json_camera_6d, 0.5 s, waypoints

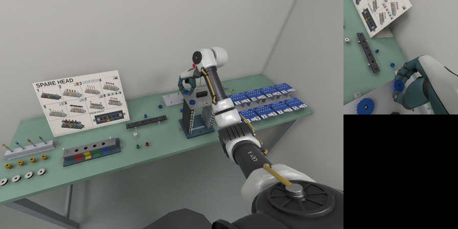R 73 -114 768, 0 70 71, -80 -42 42, 21, tips 14 29 124, 24 65 125, 7 65 125, -10 40 61, -21 40 55. Base. Head -28 45. Camera 713, 0 -70 -71
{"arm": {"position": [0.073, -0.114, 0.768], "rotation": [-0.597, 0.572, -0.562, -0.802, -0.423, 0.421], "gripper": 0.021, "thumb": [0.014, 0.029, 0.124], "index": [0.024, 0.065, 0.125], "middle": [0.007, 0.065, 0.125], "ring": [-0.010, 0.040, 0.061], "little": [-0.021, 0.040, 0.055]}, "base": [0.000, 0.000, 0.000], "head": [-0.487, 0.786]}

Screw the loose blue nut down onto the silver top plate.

{"arm": {"position": [0.072, -0.114, 0.768], "rotation": [-0.996, -0.065, 0.056, 0.086, -0.709, 0.700], "gripper": 0.006, "thumb": [0.016, 0.042, 0.120], "index": [0.023, 0.057, 0.123], "middle": [0.006, 0.057, 0.122], "ring": [-0.010, 0.041, 0.058], "little": [-0.021, 0.041, 0.052]}, "base": [0.000, 0.000, 0.000], "head": [-0.487, 0.787]}
